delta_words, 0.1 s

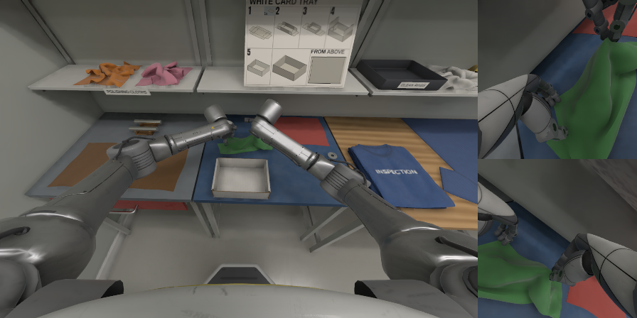R 105 542 634, 0 100 6, 3 -6 100, 0, tips 17 42 135, 18 56 136, 7 48 68, -11 47 60. L -57 611 648, -2 100 -8, -29 -8 -95, 53, tips 13 -16 134, 24 -85 135, 6 -85 135, -12 -86 132. Base. Head 0 50. Camera 629, 0 77 64, 100 0 0

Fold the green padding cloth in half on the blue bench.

R away 1t505537482i506466481m500499500r500499500 L right 3 down 3 away 9 tipaway 0 open 1t500500500i501499501m500500500r500500500 B500500500 E500500
